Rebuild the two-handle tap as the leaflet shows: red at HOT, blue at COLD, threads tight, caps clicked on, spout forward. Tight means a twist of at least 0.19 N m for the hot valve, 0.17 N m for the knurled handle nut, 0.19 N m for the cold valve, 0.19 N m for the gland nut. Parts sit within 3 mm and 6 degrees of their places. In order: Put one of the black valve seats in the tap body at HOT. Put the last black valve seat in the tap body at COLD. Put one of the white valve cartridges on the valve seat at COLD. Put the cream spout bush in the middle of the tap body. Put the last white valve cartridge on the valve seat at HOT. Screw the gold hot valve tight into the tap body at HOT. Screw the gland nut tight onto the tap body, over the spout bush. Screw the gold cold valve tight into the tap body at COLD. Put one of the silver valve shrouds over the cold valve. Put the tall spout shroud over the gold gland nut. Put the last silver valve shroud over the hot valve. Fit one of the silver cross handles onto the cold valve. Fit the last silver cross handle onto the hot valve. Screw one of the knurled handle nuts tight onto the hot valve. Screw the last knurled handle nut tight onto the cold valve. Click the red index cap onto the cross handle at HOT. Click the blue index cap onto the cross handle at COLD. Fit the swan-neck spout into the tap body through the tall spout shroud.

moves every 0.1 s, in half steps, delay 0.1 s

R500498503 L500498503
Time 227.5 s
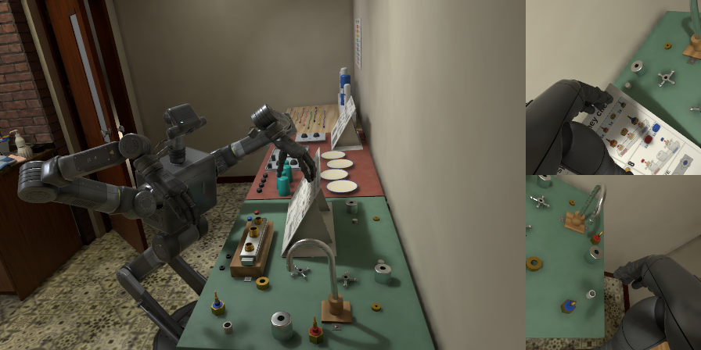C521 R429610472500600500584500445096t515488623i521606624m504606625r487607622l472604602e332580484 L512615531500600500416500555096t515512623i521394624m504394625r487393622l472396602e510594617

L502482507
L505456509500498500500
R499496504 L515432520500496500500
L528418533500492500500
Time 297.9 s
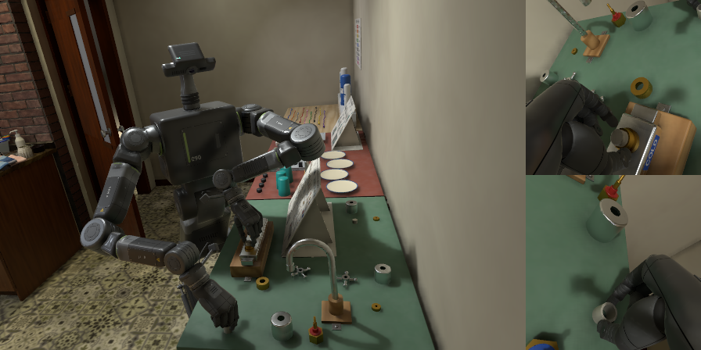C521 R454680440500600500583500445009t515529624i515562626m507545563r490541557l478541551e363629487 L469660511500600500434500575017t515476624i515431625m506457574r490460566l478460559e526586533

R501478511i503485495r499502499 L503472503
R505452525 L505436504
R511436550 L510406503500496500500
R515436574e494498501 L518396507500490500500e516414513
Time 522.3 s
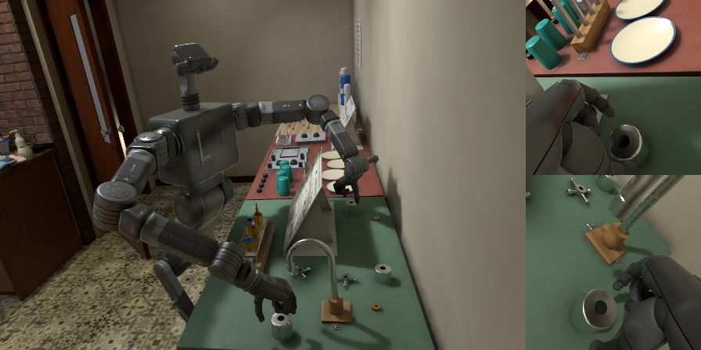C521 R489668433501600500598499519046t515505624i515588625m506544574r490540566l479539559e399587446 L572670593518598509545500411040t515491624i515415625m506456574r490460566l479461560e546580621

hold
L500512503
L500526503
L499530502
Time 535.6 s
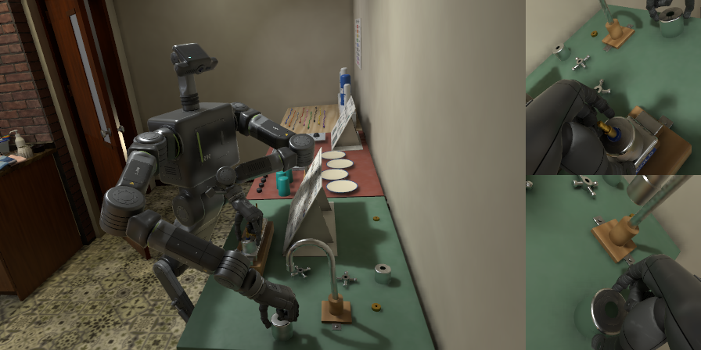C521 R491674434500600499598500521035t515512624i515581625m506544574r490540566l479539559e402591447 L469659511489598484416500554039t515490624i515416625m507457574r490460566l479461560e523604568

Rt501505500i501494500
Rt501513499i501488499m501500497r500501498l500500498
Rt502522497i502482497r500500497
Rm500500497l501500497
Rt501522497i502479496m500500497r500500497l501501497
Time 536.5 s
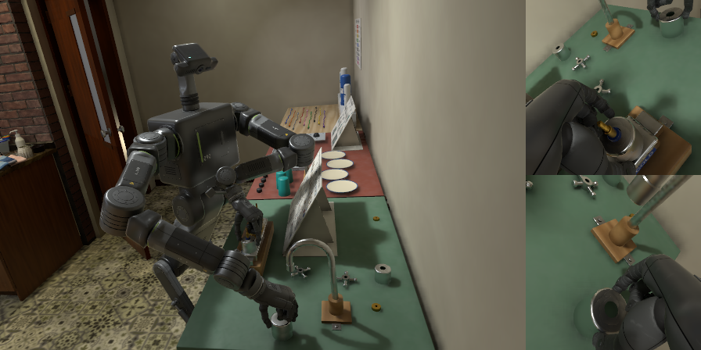C521 R491674434500600499598500521032t515514624i515578625m506544568r490540560l479540554e402591447 L469659511489598484416500554039t515490624i515416625m507457574r490460566l479461560e523604568

Rm500500497r500501497l500501498
hold
R502496504m500500497l500501498
hold
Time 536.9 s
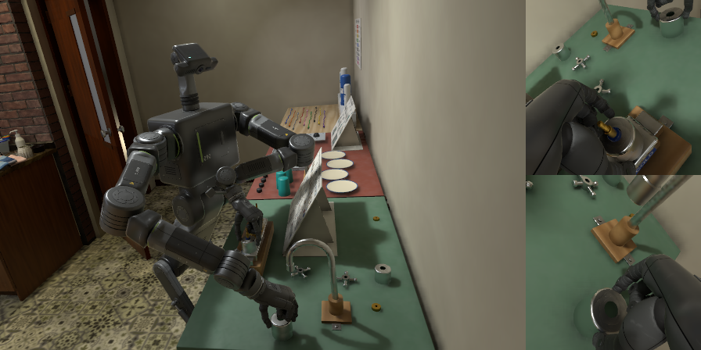C521 R491674434500600499598500521032t515514624i515578625m506544565r490541557l478541552e402591447 L469659511490598484416500554039t515490624i515416625m507457574r490460566l479461560e523604568

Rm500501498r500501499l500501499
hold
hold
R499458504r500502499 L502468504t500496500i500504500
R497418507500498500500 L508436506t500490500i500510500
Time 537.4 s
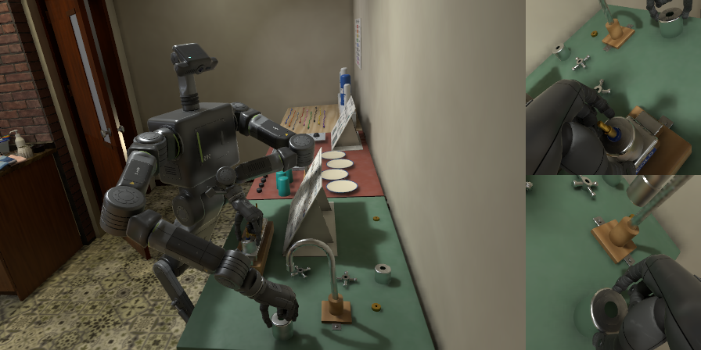C521 R491674434500600499598500521032t515514624i515578625m506545563r490542556l478542551e403591447 L469659511489598484416500554039t515490624i515416625m507457574r490460566l479461560e523604568

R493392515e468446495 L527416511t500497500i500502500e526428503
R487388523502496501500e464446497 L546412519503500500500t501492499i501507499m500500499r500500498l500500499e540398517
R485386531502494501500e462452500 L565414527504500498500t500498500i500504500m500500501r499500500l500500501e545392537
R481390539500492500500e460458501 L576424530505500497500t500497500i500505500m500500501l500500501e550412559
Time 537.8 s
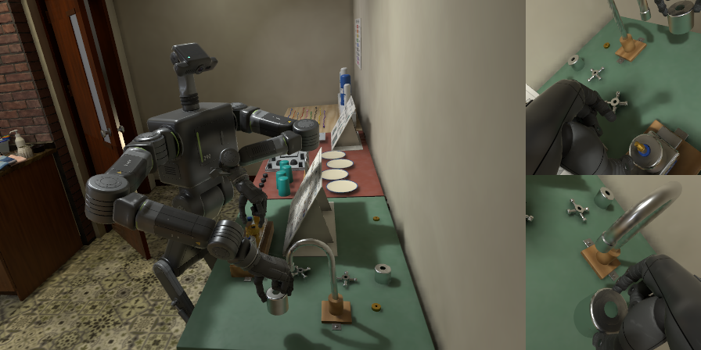C521 R490652437500600500597500523032t515514624i515578625m506545562r490543556l478542551e396581446 L476642513490598485416500554027t515482624i515424625m507457573r490460565l479461559e528591569

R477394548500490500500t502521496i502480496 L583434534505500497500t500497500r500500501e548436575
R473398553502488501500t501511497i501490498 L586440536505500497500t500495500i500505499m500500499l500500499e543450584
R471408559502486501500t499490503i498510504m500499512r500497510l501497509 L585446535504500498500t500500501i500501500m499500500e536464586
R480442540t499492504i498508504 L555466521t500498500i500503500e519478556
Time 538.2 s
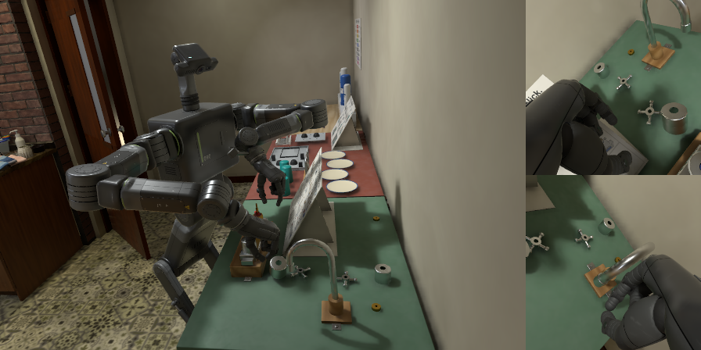C521 R484628448500600499595500531000t516537621i517556622m506544565r490542558l478541553e386572447 L496627521492599488416500554020t515478624i515429625m506457574r490460566l478461559e541574589

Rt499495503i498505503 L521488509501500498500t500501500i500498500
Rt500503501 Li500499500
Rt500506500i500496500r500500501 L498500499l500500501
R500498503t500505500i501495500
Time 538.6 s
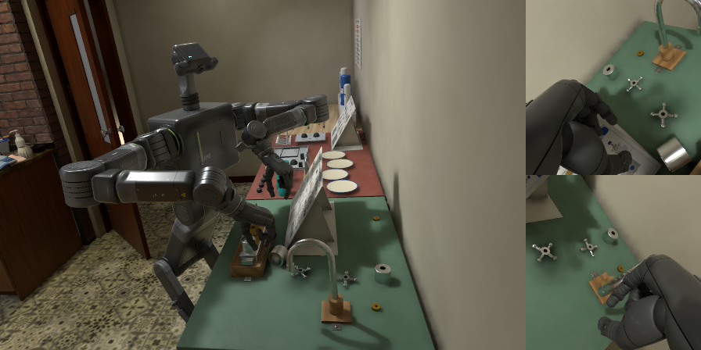C521 R483626449500600500595500532004t515533624i515561625m506544574r490540566l479539560e384571447 L498626521493599489416500554022t515479624i515428625m506457574r490460566l478461559e541572592

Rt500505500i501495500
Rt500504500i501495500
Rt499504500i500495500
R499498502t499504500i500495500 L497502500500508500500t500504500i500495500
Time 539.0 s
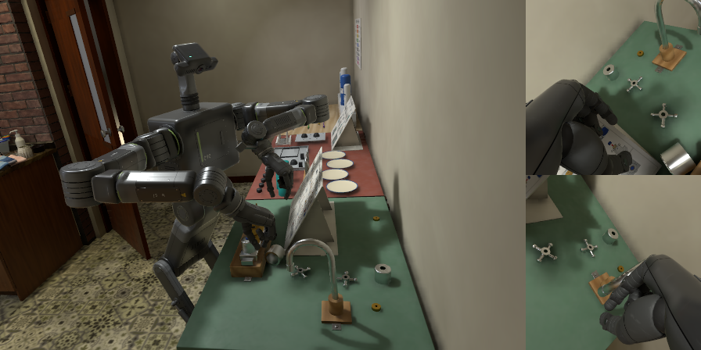C521 R483626450500600500595500532000t515539624i516555626m506544574r490540566l479539560e385571447 L499626522493599489416500554022t515479624i515428625m506457574r490460566l478461560e541572592

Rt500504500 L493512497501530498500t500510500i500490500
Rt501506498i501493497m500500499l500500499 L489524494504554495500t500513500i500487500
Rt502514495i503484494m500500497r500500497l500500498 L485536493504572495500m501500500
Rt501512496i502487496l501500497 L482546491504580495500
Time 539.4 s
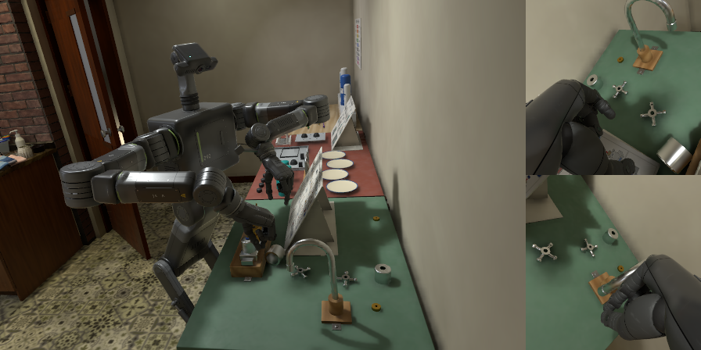C521 R483626450500600500595500532000t515541624i517552625m506544574r490540566l479539559e385571447 L497629520492599493434500575038t515490624i515416625m506457574r490460566l478461560e542573595

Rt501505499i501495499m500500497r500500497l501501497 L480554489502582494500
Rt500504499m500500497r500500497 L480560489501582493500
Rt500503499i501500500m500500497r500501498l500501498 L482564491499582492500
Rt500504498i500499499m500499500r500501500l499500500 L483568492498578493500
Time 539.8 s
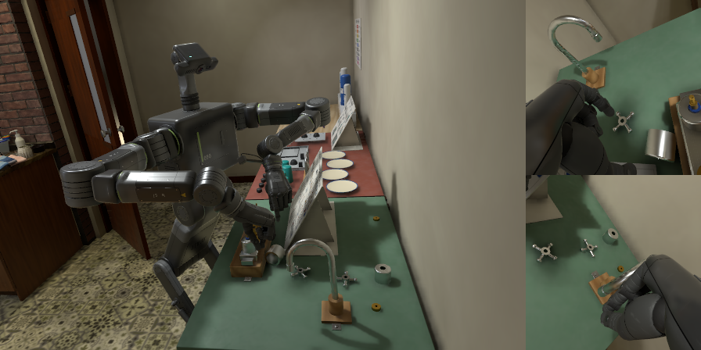C521 R483626450500600500595500532000t514540625i517551625m506544569r490540561l479540556e384571447 L493643518496600500494500600042t515493624i515414625m507457574r490460566l478461560e544578601

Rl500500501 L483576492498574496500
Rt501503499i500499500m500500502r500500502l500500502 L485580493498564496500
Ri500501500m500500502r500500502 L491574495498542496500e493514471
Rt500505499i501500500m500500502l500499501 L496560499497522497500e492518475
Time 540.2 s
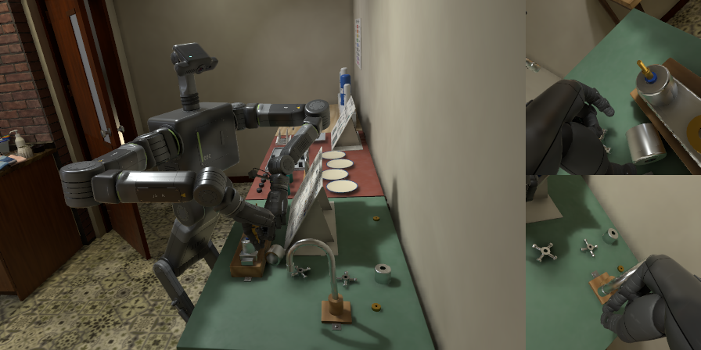C521 R483626450500600500595500532000t515539625i517550625m506544571r491541563l479540557e384571447 L490660516500600501538499593042t515493624i515414625m507457574r490460566l478461560e543581596

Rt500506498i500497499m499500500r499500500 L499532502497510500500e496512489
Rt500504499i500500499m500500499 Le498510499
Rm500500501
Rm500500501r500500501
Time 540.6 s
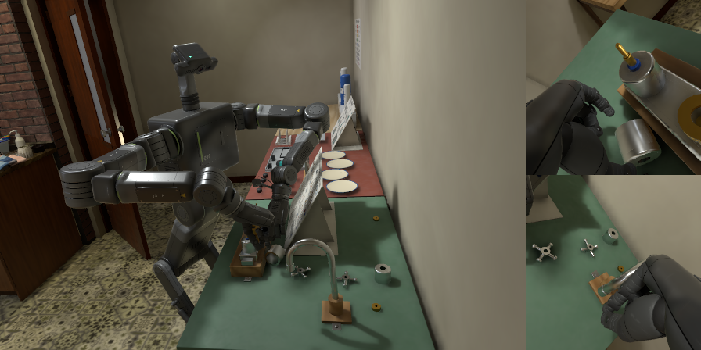C521 R483626450500600500595500532000t514539625i517550625m506543571r490541563l478539558e384571447 L490664516500600500542500591042t515493624i515414625m507457574r490460566l478461560e542583595

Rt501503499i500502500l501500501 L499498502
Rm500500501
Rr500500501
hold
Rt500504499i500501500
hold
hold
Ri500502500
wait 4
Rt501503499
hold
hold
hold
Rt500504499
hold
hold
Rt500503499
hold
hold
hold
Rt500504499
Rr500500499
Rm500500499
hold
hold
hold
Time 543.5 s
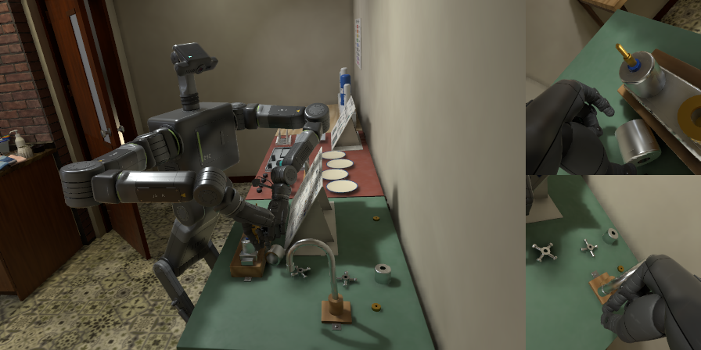C521 R483626450500600500595500532000t514538624i518550625m506543573r490541564l479539559e384571447 L490664516500600500542500591042t515493624i515414625m507457574r490460566l478461560e542583595

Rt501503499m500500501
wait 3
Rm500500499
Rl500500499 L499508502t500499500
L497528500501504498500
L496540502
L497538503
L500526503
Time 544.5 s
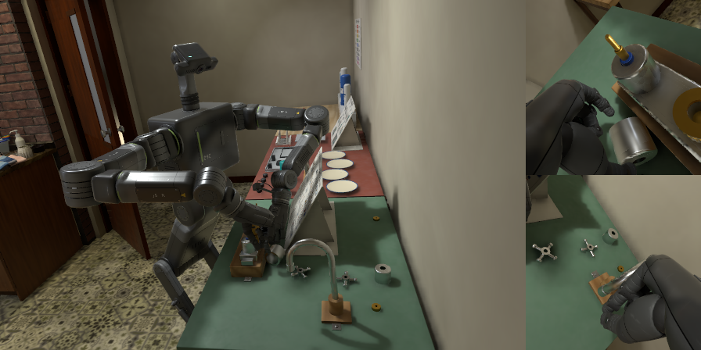C521 R483626450500600500595500532000t514538624i518550625m506543572r490540564l479539558e384571447 L489669515500600500543500590042t515492624i515414625m507457574r490460566l478461560e542586594

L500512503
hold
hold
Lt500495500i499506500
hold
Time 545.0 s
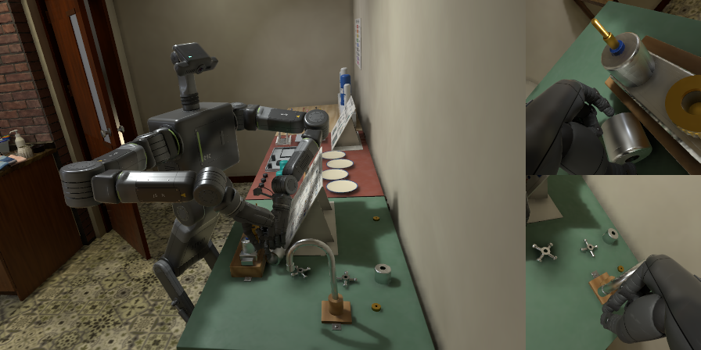C521 R483626450500600500595500532000t514538624i518550625m506543572r490540564l479539558e384571447 L489673515500600500543500590041t515492624i515414625m507457574r490460566l478461560e541589593

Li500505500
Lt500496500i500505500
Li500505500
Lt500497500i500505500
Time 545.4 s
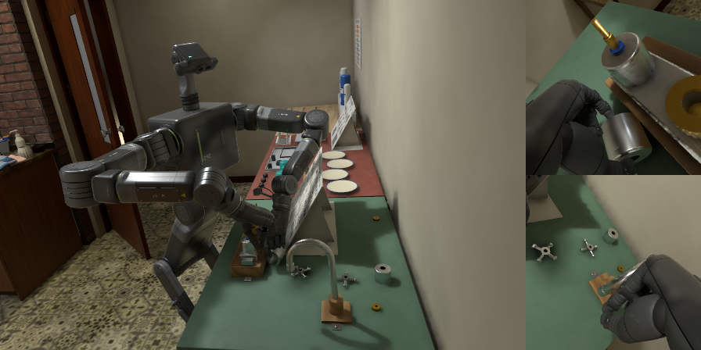C521 R483626450500600500595500532000t514538624i518550625m506543572r490540564l479539558e384571447 L489673515500600500543500590033t515487624i515421625m507457574r490460566l478461560e541589593

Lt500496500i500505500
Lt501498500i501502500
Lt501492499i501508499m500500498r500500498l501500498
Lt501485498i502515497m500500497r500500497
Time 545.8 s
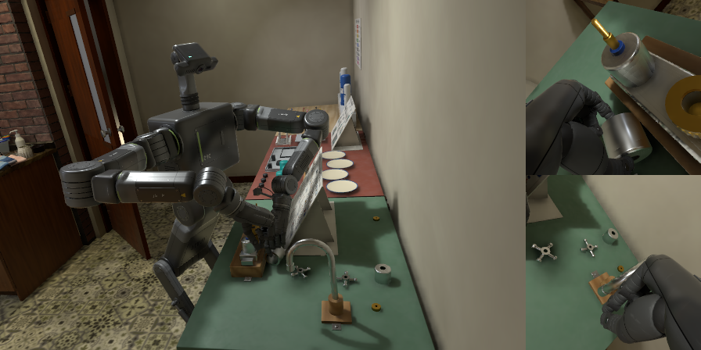C521 R483626450500600500595500532000t514538624i518550625m506543572r490540564l479539558e384571447 L489673515500600500543500590029t515485624i515425625m507457574r490460566l478461560e541589593

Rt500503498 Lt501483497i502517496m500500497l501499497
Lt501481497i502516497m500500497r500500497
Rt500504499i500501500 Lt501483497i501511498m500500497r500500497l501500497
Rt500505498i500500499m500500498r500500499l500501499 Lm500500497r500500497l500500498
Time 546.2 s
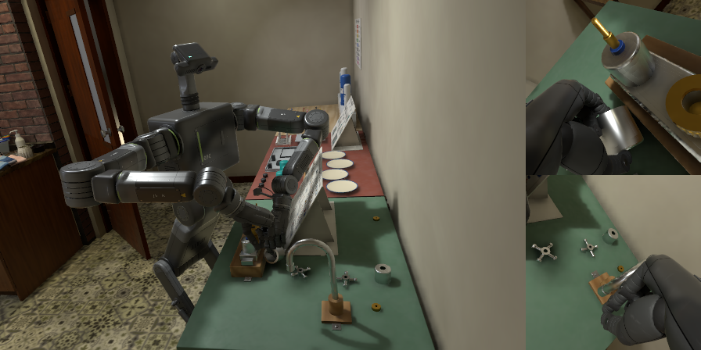C521 R483626450500600500595500532000t514538624i518550625m506543572r490540564l479539558e384571447 L489673515500600500543500590018t515479624i516435623m507456570r490460562l479460557e541589593

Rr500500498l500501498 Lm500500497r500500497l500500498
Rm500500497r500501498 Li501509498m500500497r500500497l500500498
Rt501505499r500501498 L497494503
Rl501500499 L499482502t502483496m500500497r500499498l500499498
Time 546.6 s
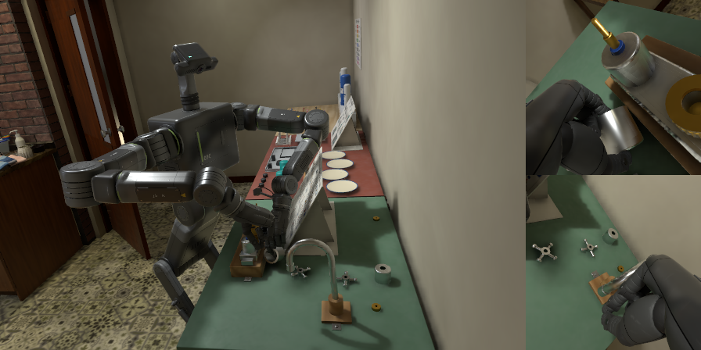C521 R483626450500600500595500532000t514538624i518549625m506543569r490541562l478540556e384571447 L489673515500600500543500590018t515479624i516435624m507456567r490460559l479460553e541589593

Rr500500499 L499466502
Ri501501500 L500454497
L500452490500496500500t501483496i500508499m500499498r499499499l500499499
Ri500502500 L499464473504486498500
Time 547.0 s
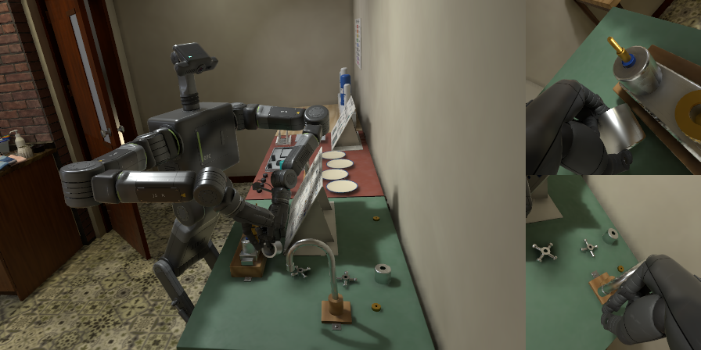C521 R483626450500600500595500532000t514539624i519549625m506543569r490541561l479540555e384571447 L489665514500600500542500591018t516478624i516436624m507456565r490459557l478459552e542583593

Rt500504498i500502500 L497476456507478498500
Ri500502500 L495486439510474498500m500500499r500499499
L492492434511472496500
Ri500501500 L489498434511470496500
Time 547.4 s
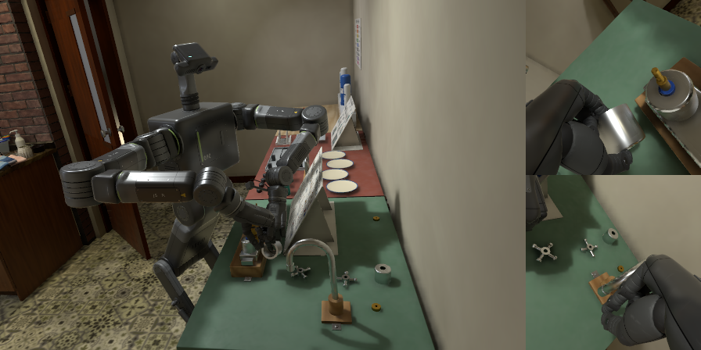C521 R483626450500600500595500532000t514538623i519549625m506543569r490541561l479540555e384571447 L489662504501600506528494596018t516478624i515435624m507455563r490458556l478458551e539583586

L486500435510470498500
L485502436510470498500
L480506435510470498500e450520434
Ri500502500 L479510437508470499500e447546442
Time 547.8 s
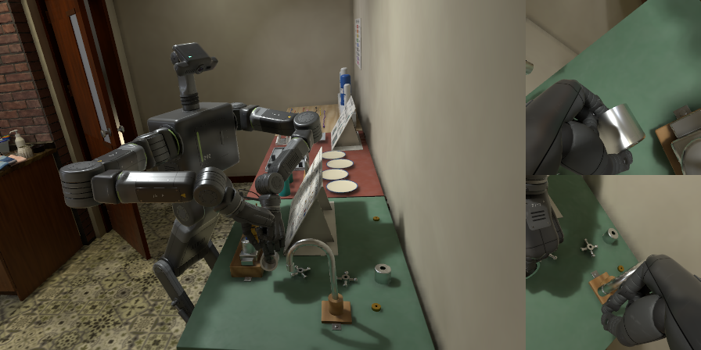C521 R483626450500600500595500532000t514538623i519549625m506543569r490541561l479540555e384571447 L485663489501599516504484599018t516478624i515435624m507455563r490458556l478458551e528586568

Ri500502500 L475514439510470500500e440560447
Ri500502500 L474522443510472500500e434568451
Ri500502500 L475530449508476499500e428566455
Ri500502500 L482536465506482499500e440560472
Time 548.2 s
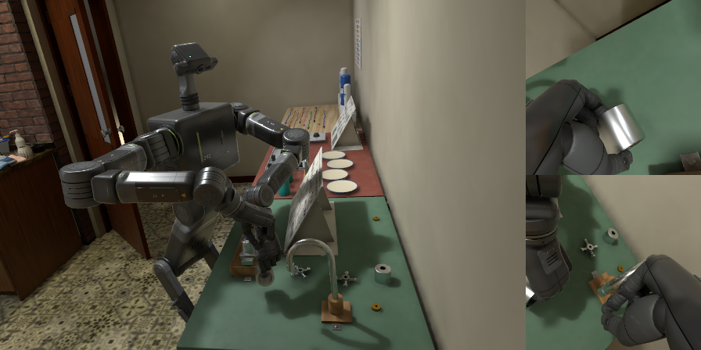C521 R483626450500600500595500532000t514538623i519549625m506543569r490541561l479540555e385571447 L480667477496597523486477596018t516478624i515435624m507455563r490458556l478458551e518596560

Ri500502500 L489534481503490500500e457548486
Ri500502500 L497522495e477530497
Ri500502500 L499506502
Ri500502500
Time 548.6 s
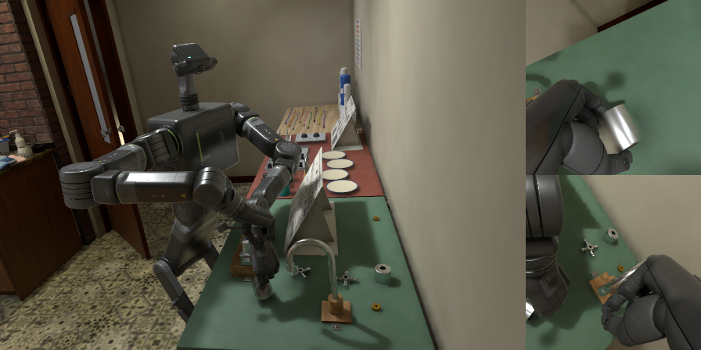C521 R483626450500600500595500532000t514538623i519549625m506543569r490541561l479540555e385571447 L478673473495597525479474594018t516478624i515435624m507455563r490458556l478458551e509606556

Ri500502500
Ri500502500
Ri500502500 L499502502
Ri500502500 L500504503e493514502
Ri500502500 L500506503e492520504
